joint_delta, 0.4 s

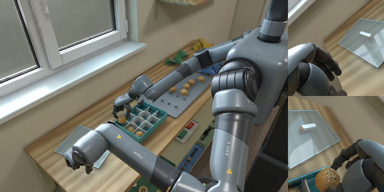R joints 59 9 -80 75 26 -51 57, 556 202 89, 4 2 -100, 80 60 5, 20, tips 16 20 123, 26 70 125, 6 44 63, -14 42 56. L joints -29 48 29 118 60 -65 -5, 399 540 168, 0 0 -100, -100 0 0, 29, tips 17 -24 123, 26 -70 125, 6 -70 124, -13 -40 67. Torso joints 713. Base. Camera -57 740 801, 52 -62 -59, -77 -64 -1

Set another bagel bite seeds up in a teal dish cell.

R496494497488493510501486t502510498i499490498m500500500r500500501 L500500500500500500500501t500500500i500500499m500500500r500500500 B500500500
